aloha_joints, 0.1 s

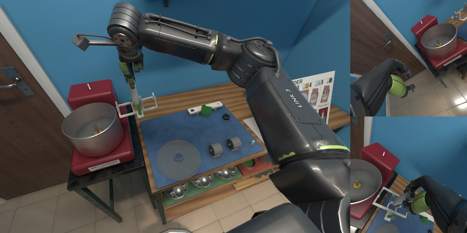R joints 100 21 -81 86 65 -88 65, 573 -43 343, -1 0 -100, 100 -3 -1, 18, tips 15 30 124, 25 63 125, 6 64 124, -10 43 56, -22 42 51. L joints 39 92 -15 128 84 -78 39, 382 357 324, -1 -1 -100, -100 1 1, 21, tips 15 -29 125, 24 -64 125, 6 -65 125, -10 -40 66, -22 -39 59. Torso joints 414. Base. Head -21 45. Camera 99 -27 625, 66 -25 -71, -35 -94 0
[0.676, 1.605, -0.263, 2.242, 1.462, -1.367, 0.676, 0.21, 0.015, -0.029, 0.125, 0.024, -0.064, 0.125, 0.006, -0.065, 0.125, -0.010, -0.040, 0.066, -0.022, -0.039, 0.059, 1.747, 0.358, -1.407, 1.496, 1.136, -1.541, 1.134, 0.19, 0.015, 0.030, 0.124, 0.025, 0.063, 0.125, 0.006, 0.064, 0.124, -0.010, 0.043, 0.056, -0.022, 0.042, 0.051, 0.414, 0.000, 0.000, 0.000, -0.361, 0.785]

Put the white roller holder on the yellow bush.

[0.676, 1.603, -0.262, 2.242, 1.462, -1.368, 0.677, 0.21, 0.015, -0.029, 0.125, 0.024, -0.064, 0.125, 0.006, -0.065, 0.125, -0.010, -0.040, 0.066, -0.021, -0.040, 0.059, 1.759, 0.200, -1.402, 1.357, 1.117, -1.551, 1.149, 0.03, 0.019, 0.057, 0.113, 0.022, 0.047, 0.119, 0.006, 0.053, 0.119, -0.010, 0.043, 0.056, -0.021, 0.041, 0.051, 0.414, 0.000, 0.000, 0.000, -0.359, 0.785]
